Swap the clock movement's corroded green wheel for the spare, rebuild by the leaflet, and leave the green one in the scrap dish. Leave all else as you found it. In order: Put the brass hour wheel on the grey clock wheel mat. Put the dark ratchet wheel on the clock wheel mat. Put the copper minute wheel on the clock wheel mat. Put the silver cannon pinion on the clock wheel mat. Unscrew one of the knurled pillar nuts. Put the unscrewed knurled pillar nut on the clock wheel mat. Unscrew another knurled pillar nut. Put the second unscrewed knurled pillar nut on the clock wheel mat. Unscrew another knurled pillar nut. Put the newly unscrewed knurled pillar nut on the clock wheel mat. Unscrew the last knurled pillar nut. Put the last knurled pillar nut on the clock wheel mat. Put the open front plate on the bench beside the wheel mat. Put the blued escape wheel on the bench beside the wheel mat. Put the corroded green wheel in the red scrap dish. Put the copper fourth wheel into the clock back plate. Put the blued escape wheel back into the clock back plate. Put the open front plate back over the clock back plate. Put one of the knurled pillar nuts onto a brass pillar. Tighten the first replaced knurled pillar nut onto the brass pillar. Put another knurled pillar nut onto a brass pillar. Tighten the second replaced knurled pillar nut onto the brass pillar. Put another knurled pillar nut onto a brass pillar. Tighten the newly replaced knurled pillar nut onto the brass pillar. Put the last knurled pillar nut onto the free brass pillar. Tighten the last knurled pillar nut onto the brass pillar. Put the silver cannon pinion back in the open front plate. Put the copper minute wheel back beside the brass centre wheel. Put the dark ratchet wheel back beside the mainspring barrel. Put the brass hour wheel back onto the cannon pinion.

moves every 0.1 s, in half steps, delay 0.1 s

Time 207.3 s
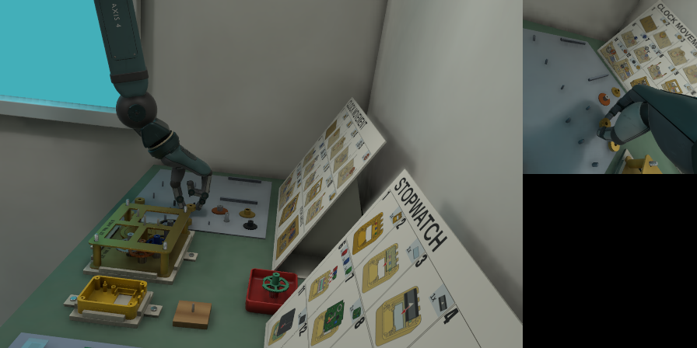C519 R471600473500600500597500525008t515531625i515564625m507544567e419463455

R500458497
R500434490500502500500
R499422464500508500500
R499428434500514500500
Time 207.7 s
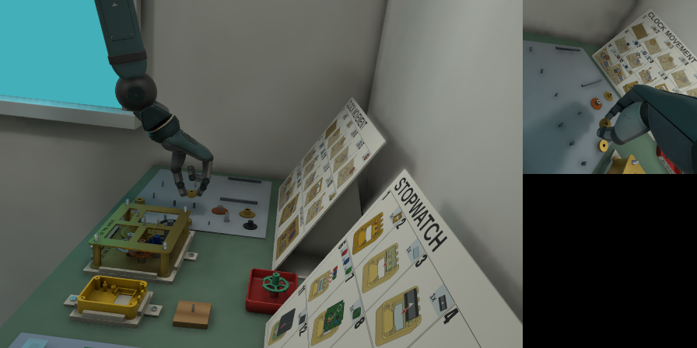C519 R472589471500600500597500523008t515531625i515564625m507544567e416455454

R500458411500518500500t500507498i501494499
R499492407498518501500
R500514431498514501500t500508498i501492498m500500499
R501524460500508500500i501491498m500501498
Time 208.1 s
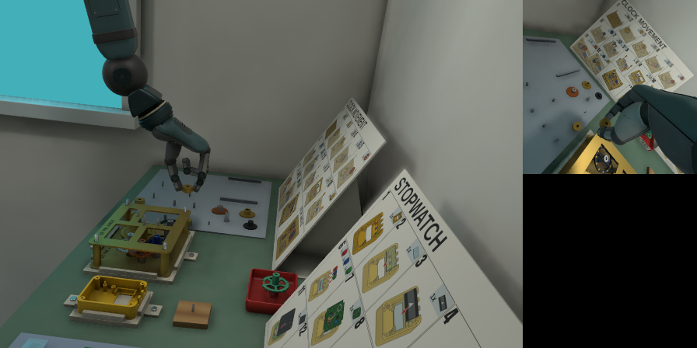C519 R471582454500600500599500511007t515532624i515564626m507544567e413446444

R502516482t501508498m500500497
R500506493m500501497
hold
R499500498500500500500
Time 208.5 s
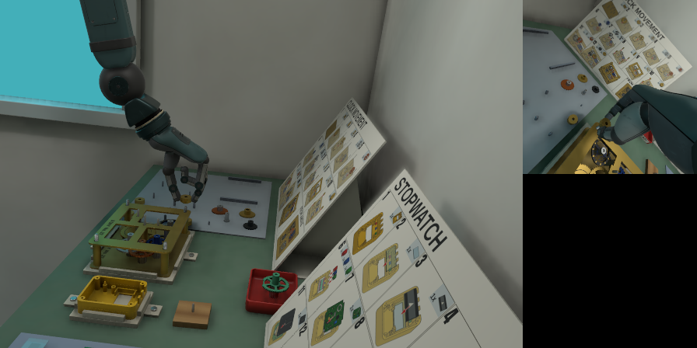C519 R471585450500600500600500509007t515532625i515564626m507545564e415449442

R500500500
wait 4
R500502500
R500506500
R500510500
R500510500
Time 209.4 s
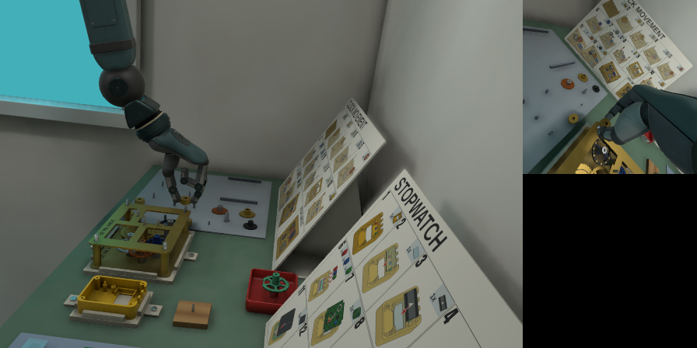C519 R471586450500600500600500509008t515532625i515564626m507545564e415450442

R500508500
R500508500
R500510500
R500510500
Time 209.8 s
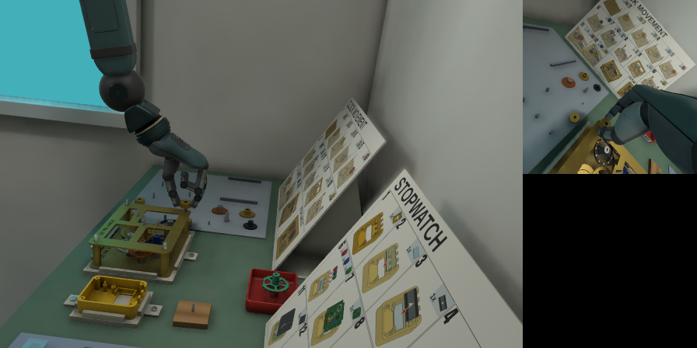C519 R471588450500600500600500509008t516532625i515564626m507545564e416451442

R500506500t500504499i501495499
Rt499500500i500500501
Rt500498500i500502500
Rt500496500i500504500
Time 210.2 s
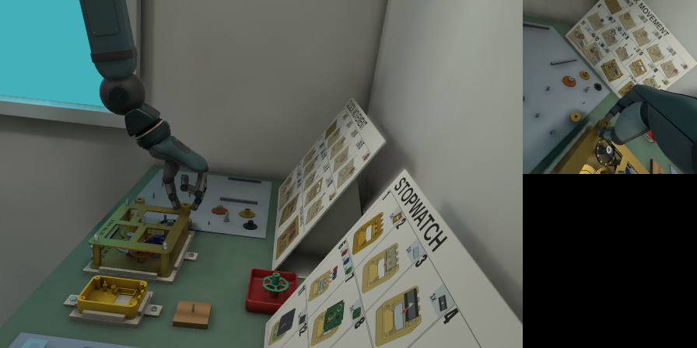C519 R472589450500600500600500509009t515531625i515565627m507545564e417453442

Rt500493500i500506499m500500502
Rm500499505
Rt500497500i500502500m500500506
Rm500500506
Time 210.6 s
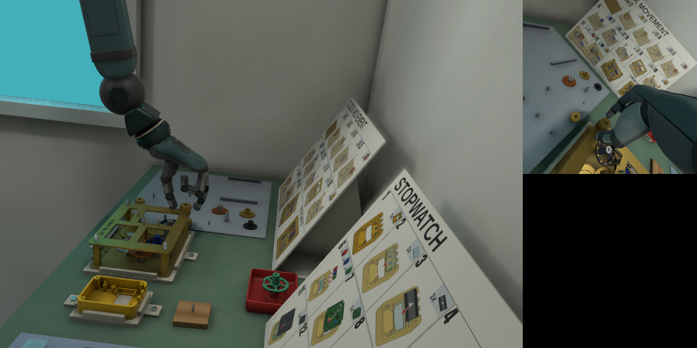C519 R472589450500600500600500509018t515524625i515571626m507544567e417452442

Ri500499500m500500502
Rm499500502
Rm499500502
hold
Rm500500502
R493502497m500500502
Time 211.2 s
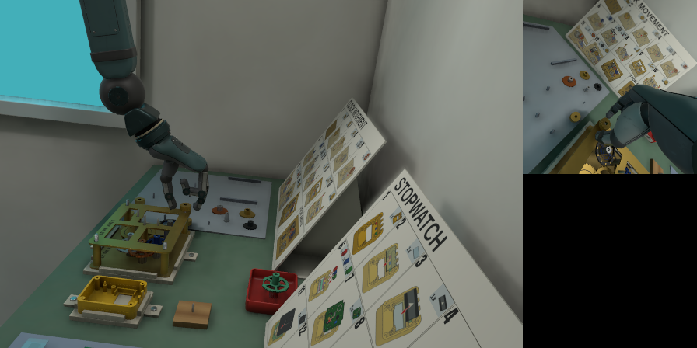C519 R472589450500600500600500509018t515524625i515570626m506544572e417452442

R480504497
R476502488500502500500
R478502474500506500500i500497499
R504502475i501493499
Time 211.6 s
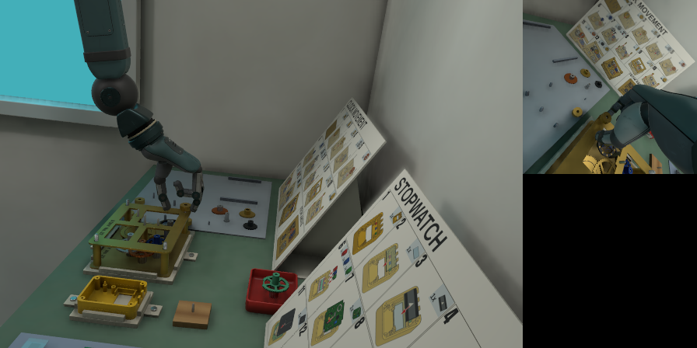C519 R468590448500600500600500507021t515524625i515576626m506544574e416452441

R549500492i501491499
R558498512500498500500i500497500
R526500526500496500500
R505498534500494500500i499501500
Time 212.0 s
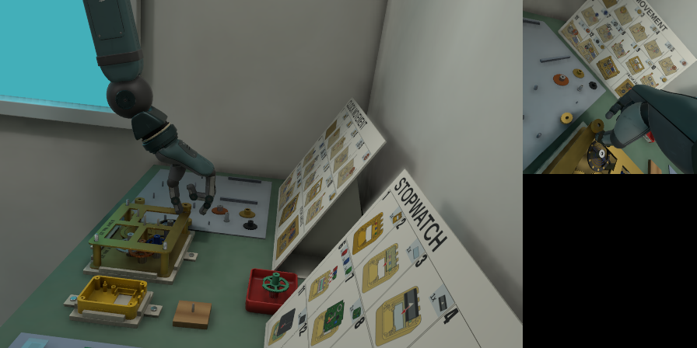C519 R475590447500600500600500506017t515524625i516568625m506544574e417454440

R505498538500492500500i500501500
R491500531t506507499
R454500511t506510499
R443498487t502505499
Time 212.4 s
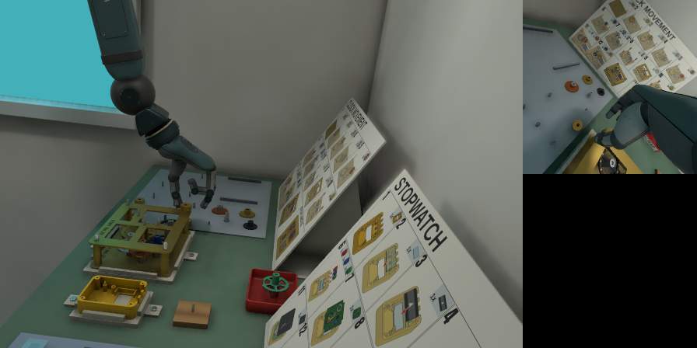C519 R473590455499600500599501511018t515523625i515569626m506544574e417454444

R473498473499504498500t500501500m500499500
R495502466500508500500t499499500
R494502460501510502500i499495499
R507500465i499491499
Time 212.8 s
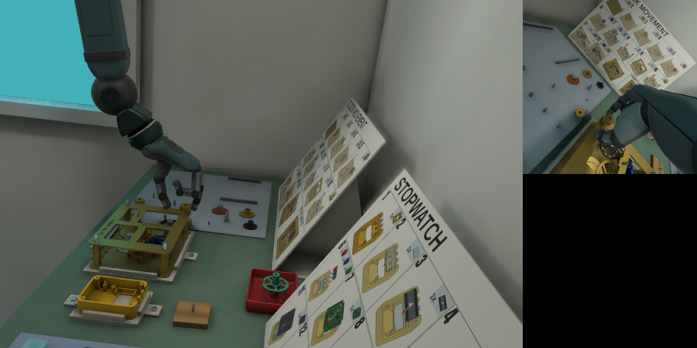C519 R468590449500600500600500508020t516525624i516577626m506543574e416452442

R547500486t499499500i499489498
R557500511500498500500i500494499
R526502526500496500500i500499500
R505498534500494500500i500502501
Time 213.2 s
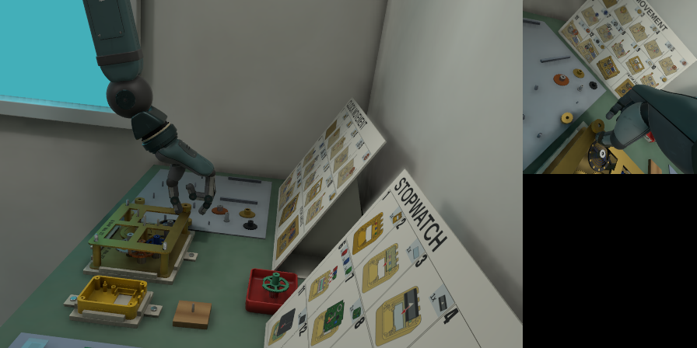C519 R475590448499600500600501507019t512521624i515567625m506543574e417454440

R507498537500492500500t504504500
R491500529499494498500t506506500i500501500
R453500510t505510499
R443498489500502500500t502505499
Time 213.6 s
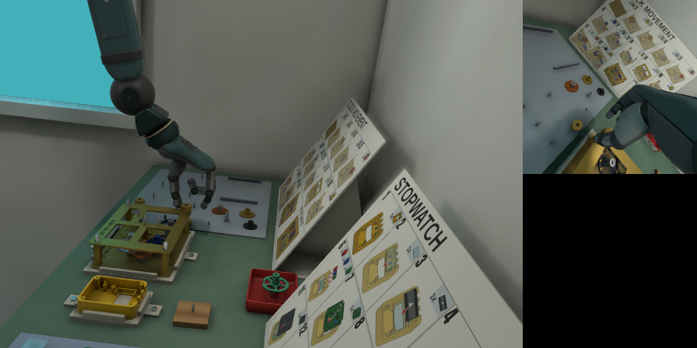C519 R473590454500600500599500512018t515523625i515569626m506543574e417454444

R474498474500506500500t500501500
R497502465500508500500t499499500
R494502457500508500500t499498500i499495499
R507500465501506502500t499499500i499492499
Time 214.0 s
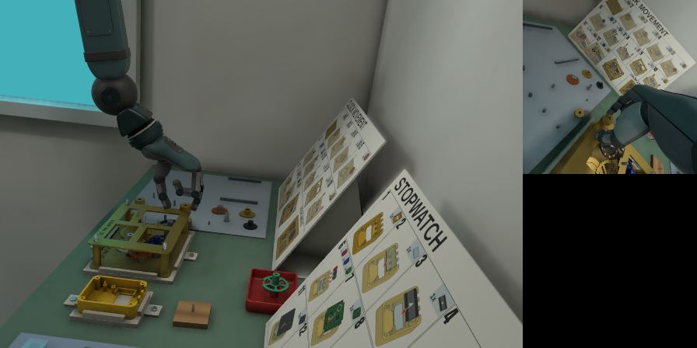C519 R468590449501600500600499508019t516525624i515576626m506543574e416452442

R545500487i500490499
R557500511500498500500
R526502526500494500500i500499500
R505498534500492500500i500501500
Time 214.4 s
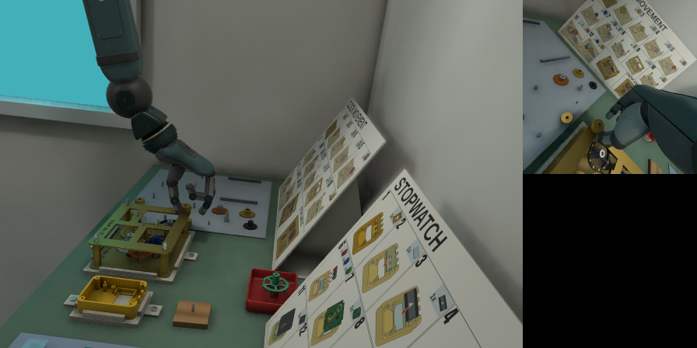C519 R476590448500600500600500507019t513521625i515567625m506543574e417454440

R506498540500492500500t504504500i500502500
R492500530t505506500
R454500508502498499500t505510499
R442500488502502499500t502505499
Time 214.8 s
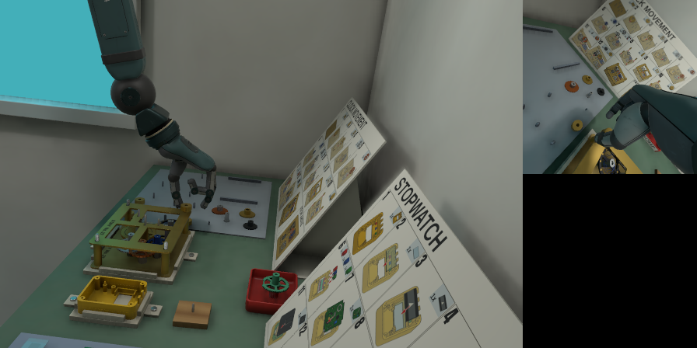C519 R473590454499600500599501511018t515523625i515569625m506543574e417454444

R471498474500504500500t500501500
R495500466500506500500t499498500
R494502457500508500500i499494499
R507502465501508502500i499491499
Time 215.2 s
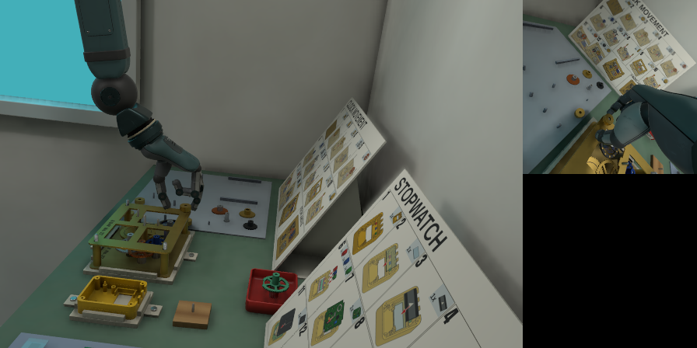C519 R468590449501600500600499508020t516525624i515577626m506543574e416452442

R547500486i500489499
R557500511500498500500i500495499
R526502526498494501500i501500500
R505498534500492500500i500502500
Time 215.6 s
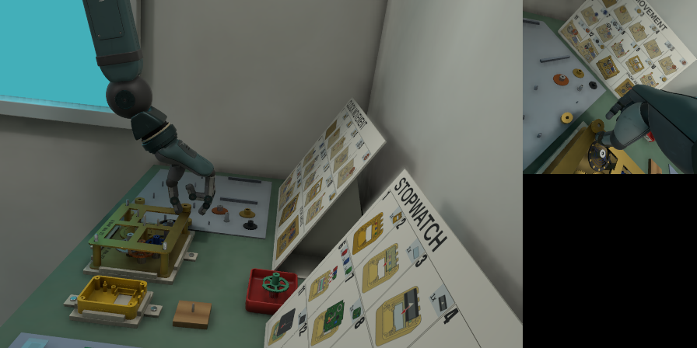C519 R475590448499600500600501507019t513521624i515567625m506543574e417454440

R508496539500492497500t503504500
R492498530t505507500
R453500510500498500500t505510499
R442500488500502500500t502506499
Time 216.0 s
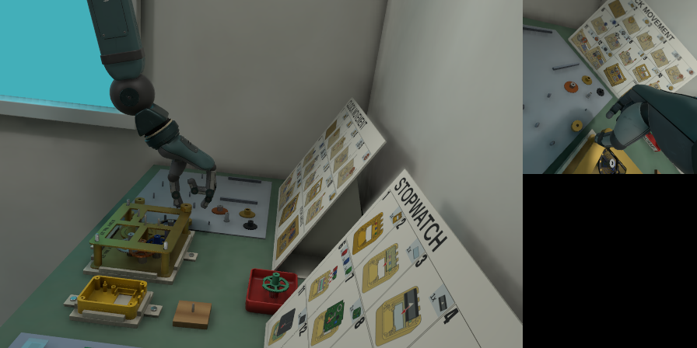C519 R473590454500600500599500511018t515523625i515569625m506543574e417454444

R473498473500504500500t500501500
R495502466500508500500t499498500
R492502459501510502500i500494499
R507500465i499491499
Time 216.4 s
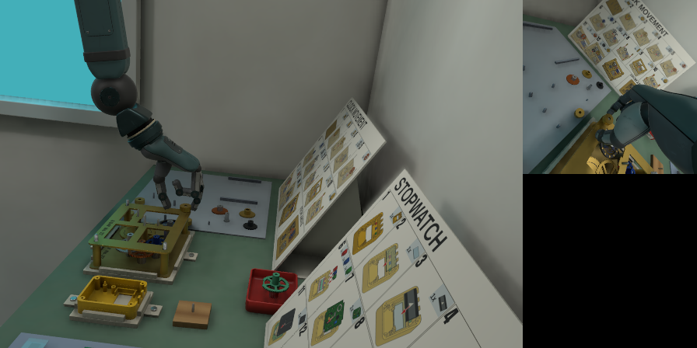C519 R468590449501600500600499508020t516525624i515577626m506543574e416452442

R547500486i500489499
R557500511500498500500
R527502527500494500500i500499500
R505498534500492500500i500502500
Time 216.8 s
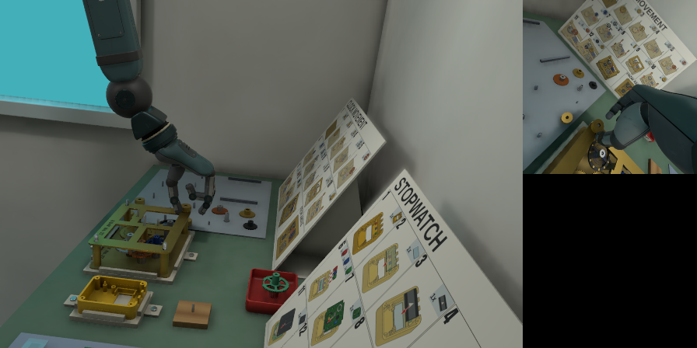C519 R475590448499600500600501507019t513522624i515567625m506543574e417454440

R507498537499492498500
R492500530t505507500
R454500511502498499500t505510499
R442500488500502500500t502505500
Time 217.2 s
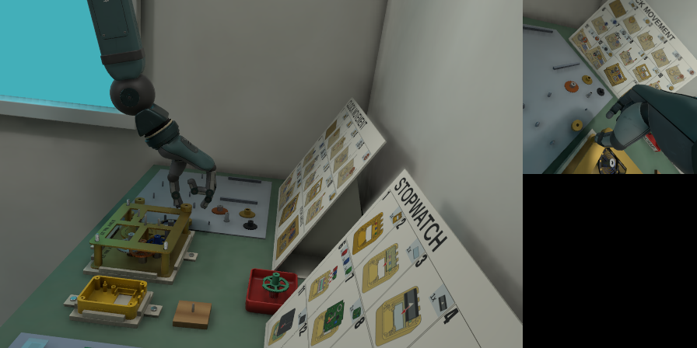C519 R475590454500600500599500511020t515521625i515569625m506543574e417454444

R473498473500506500500t499500500
R495500466500508500500
R492502459500508500500i499495500
R507502465500506503500i499491499
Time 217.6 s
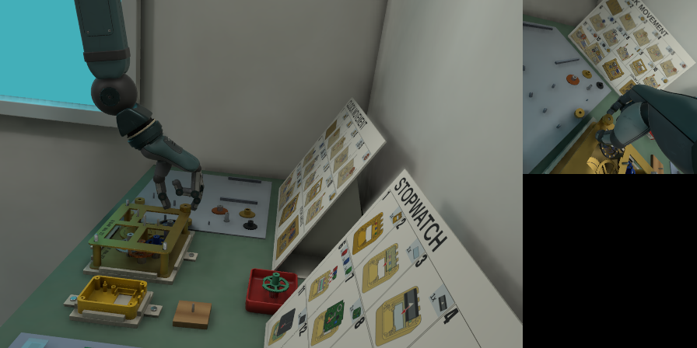C519 R468590449501600500600499508020t515525624i515577626m506543574e416452442

R547500486i500489499
R559500510500498500500
R526502526500496500500i500499500
R503498535502494499500i500502500
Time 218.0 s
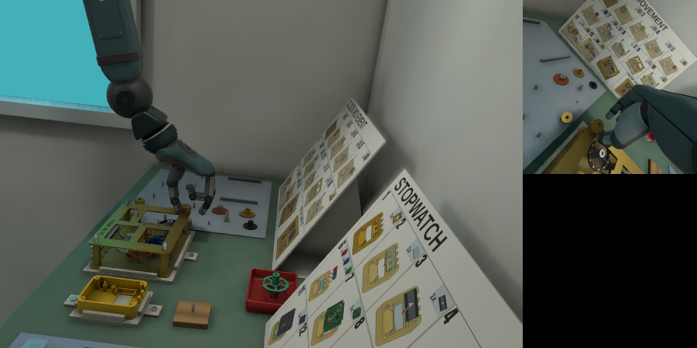C519 R475590447499600500600501506016t514524624i515568625m506543574e417454440

R506498540500492497500t504503500
R492498530499494498500t506506500
R454500508t505509499
R442500488500502500500t502504499
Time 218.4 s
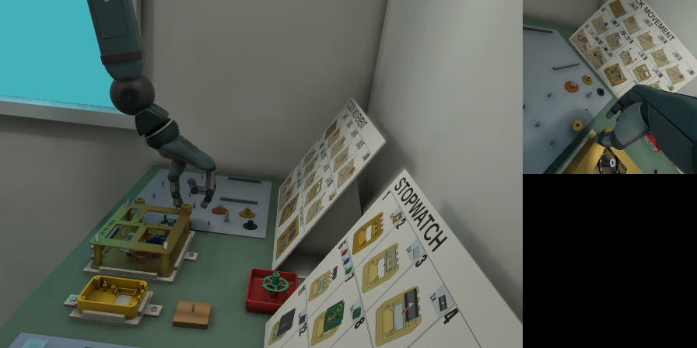C519 R473590454500600500599500512018t515523625i515569625m506543574e417454444

R473498473500506500500t499500500
R495500466500508500500
R492502459500508500500i499494499
R486502463500506503500i500491499
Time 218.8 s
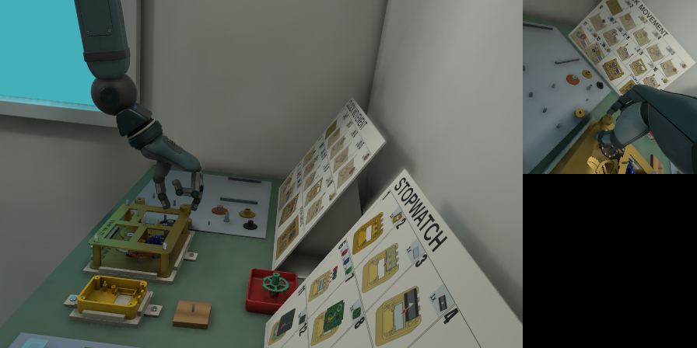C519 R468590449501600500600499508021t515525624i515577626m506543574e416452442

R489500481500504503500i500489499
Ri501491499
hold
hold
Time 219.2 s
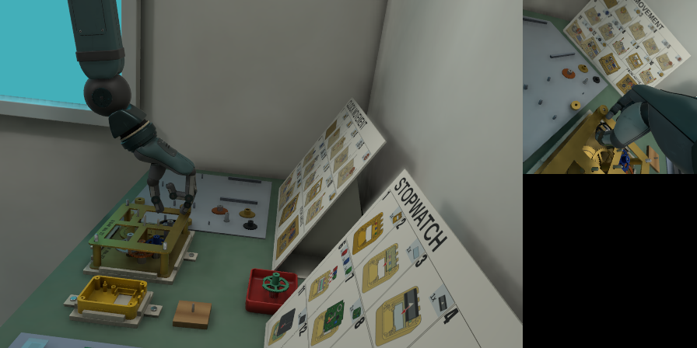C519 R466590446500600500600500505016t515524625i515567625m506543574e416451439

hold
R538500505i500501500
R570500511500498500500i500503501
R548500522500496500500i499504501
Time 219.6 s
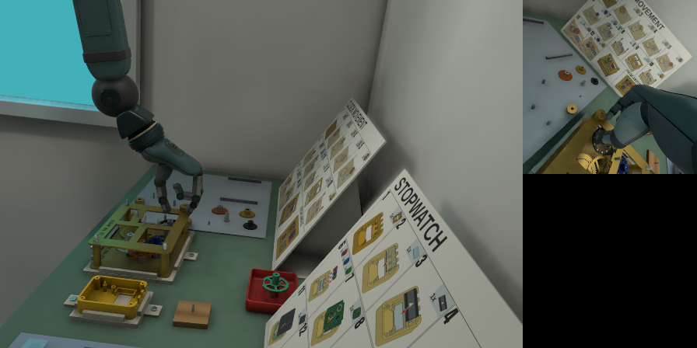C519 R472590446500600500600500505015t515524625i516566625m506543574e417452439

R511500532500494500500
R502498538500492497500i500501500
R502500538500492497500t506504500
R474500522t507508499
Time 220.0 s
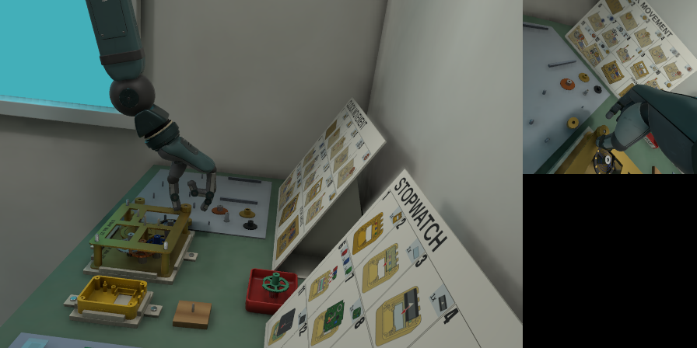C519 R475590452500600500600500510023t510518625i515569626m506543574e417454442

R442500498500500500500t505510499
R455498478500504500500t501503500
R488500469500506500500t499500500
R498502462501508502500t498498500i499497499
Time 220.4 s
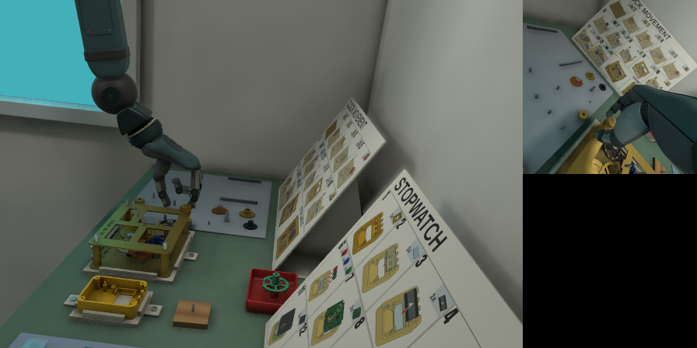C519 R468589452501600500599499510017t517526624i516573626m506543574e416452443

R495502459501510502500
R524500475i499490498
R558500498500500500500i500490499
R546500519498496501500i500497500
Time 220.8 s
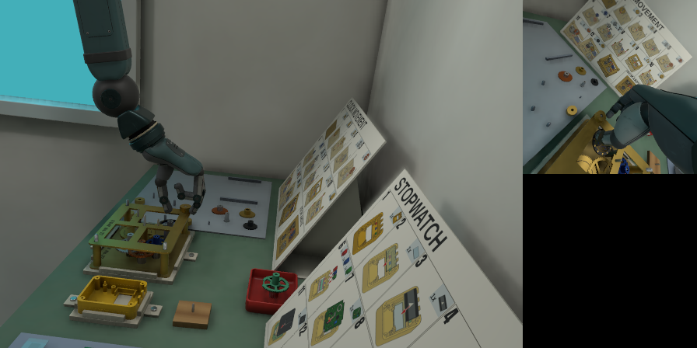C519 R472589447500600501600500505017t515525624i515569625m506543574e417453440

R512500531500492500500i500501500
R503498535500492497500t503503500i500502500
R503498535502494499500t506505500
R474498522500496500500t507508499
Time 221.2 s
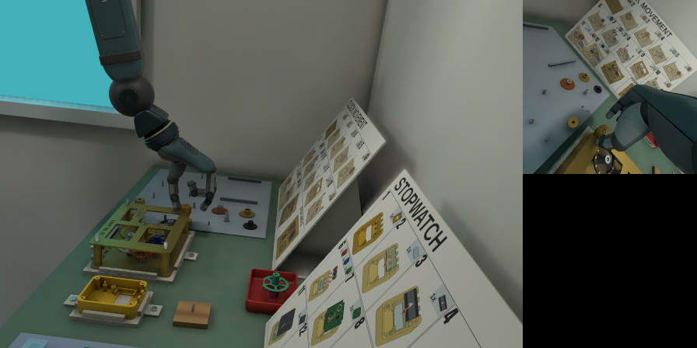C519 R475590453500600500599500510023t512518625i515569625m506543574e417454442

R443500499t504509499
R455500478500504500500t501503500
R488500469500508500500t499499500
R498502462500508500500t498498500
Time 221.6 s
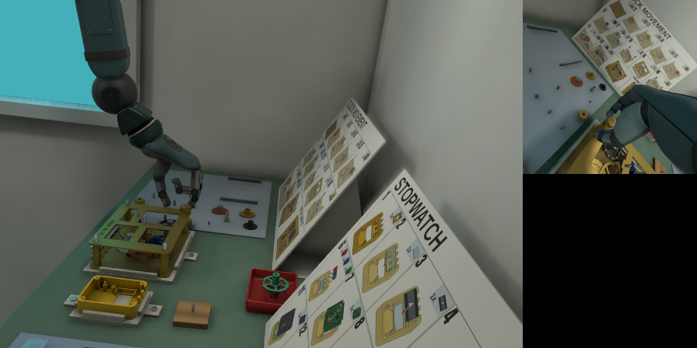C519 R468589452500600500599500510017t517526624i516574626m506543574e416452443

R495502459500508500500i499493499
R524500475i500490499
R559500500i501490499
R546500519500496503500i500497500
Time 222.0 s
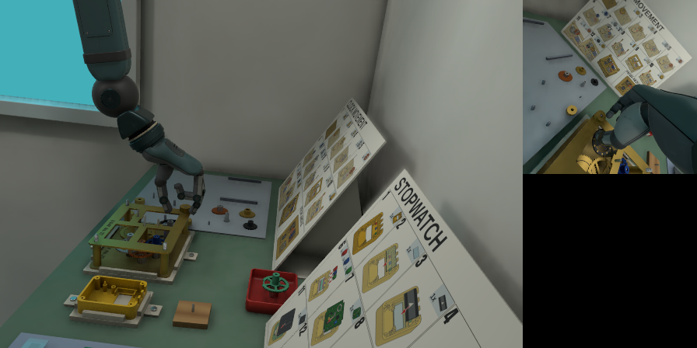C519 R472590446501600500600499506016t515525624i515569625m506543574e417453440

R511500529500494500500i500501500
R503496535500492497500
R502498538500494500500t506505500
R474500522500496500500t507508500
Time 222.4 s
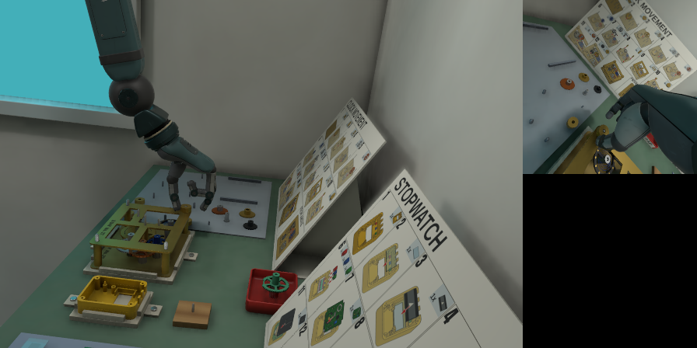C519 R475590453500600500599500511023t511518625i515568625m506543574e417454442

R442500498t505509499
R456498480502504499500t501503500
R488500469500508500500t499499500
R498502462500508500500t498498500
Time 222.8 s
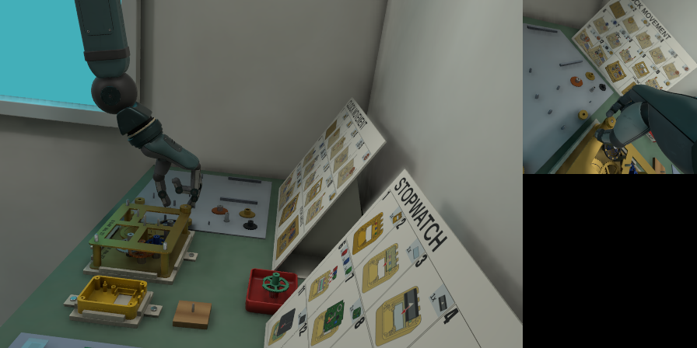C519 R468589452501600500600499510017t517526624i516573626m506543574e416452443

R497502458500508500500
R525500472i499490499
R558500498i500490499
R544502520500496503500i500497500
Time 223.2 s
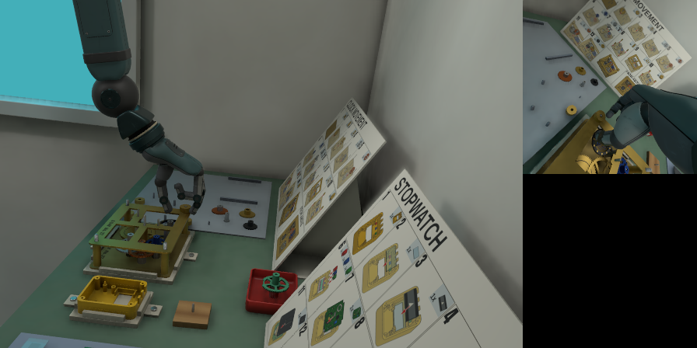C519 R472589446501600500600499506017t516525624i515569625m506543574e417453440

R512500531498494501500i500501500
R504496536500492497500
R504498536502494499500t505505500
R474500522500496500500t505508500
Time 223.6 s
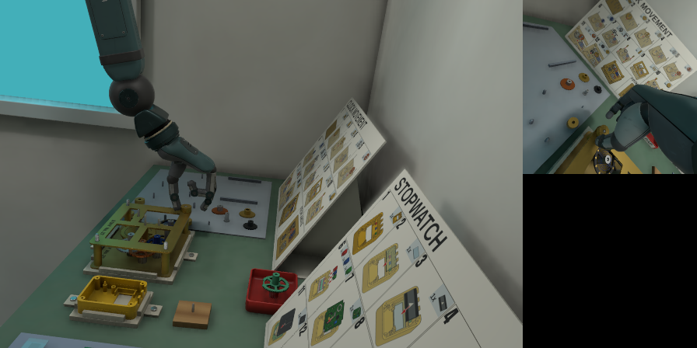C519 R475590453500600500599500511023t512518625i515569625m506543574e417454443

R442500498t503508499
R455498478500504500500t500503500
R488500469500508500500t499499500
R498502462500508500500
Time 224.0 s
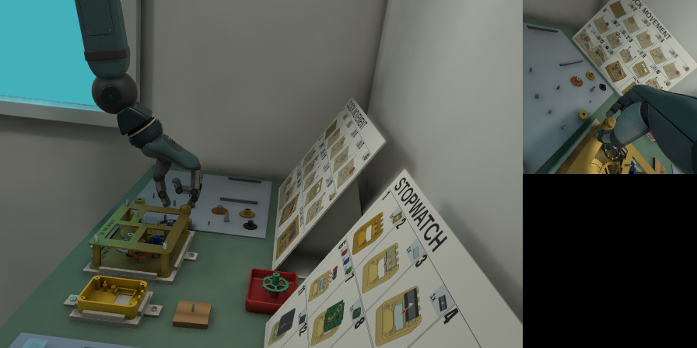C519 R468589452500600500599500510017t516526624i517573626m506543574e416452443

R496502456500508500500i498495499
R525500470501506502500i499490499
R558500495i500490499
R544500520500496500500i500497500
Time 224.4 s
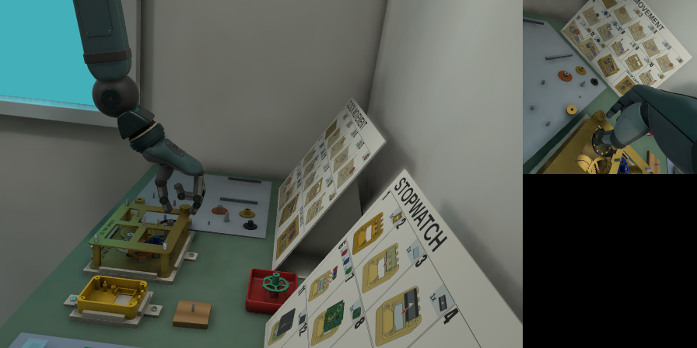C519 R472589446500600500600500505017t515524624i515569625m506543574e417453440

R511500532500492500500i500501500
R504498536500492500500
R504498536500494500500t506504500
R474498522500496497500t506508499
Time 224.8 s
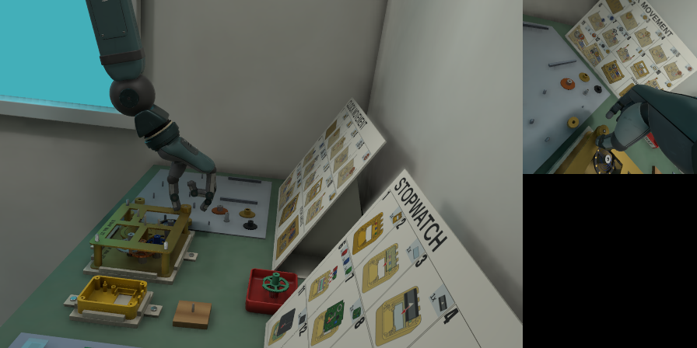C519 R475590453499600500599501510023t512517625i515569625m506543574e417454442

R442500498t504509499
R455500478500504500500t501502499
R488500469501508502500t499499500
R498502462501508502500
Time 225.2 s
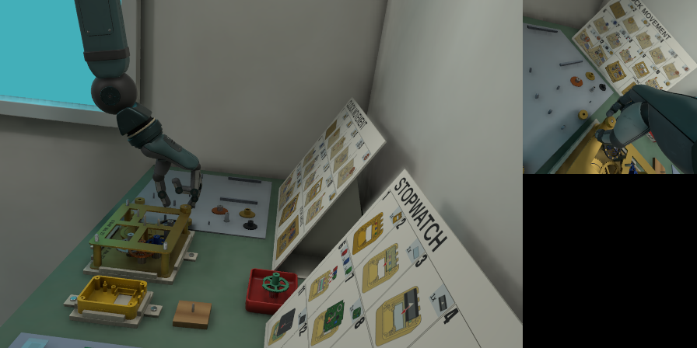C519 R468589452500600500599500510018t517526624i516574626m506543574e416452443

R497502458498508501500i499493499
R526500474i499489499
R559498500i500490499
R544500520500496500500i500497500
